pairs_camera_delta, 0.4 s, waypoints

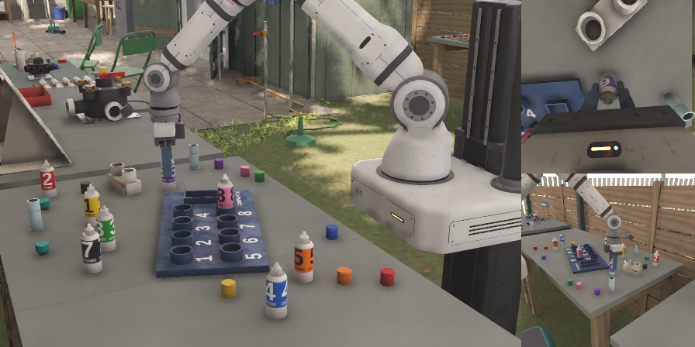R -221 -11 1585, 2 95 32, -10 -31 94, 32. Base. Camera 1383, -1 -95 -32

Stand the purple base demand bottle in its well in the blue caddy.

position x=+1 y=-10 z=-5 grip=-6 | base forward=+0 left=+0 turn_left=+0.0
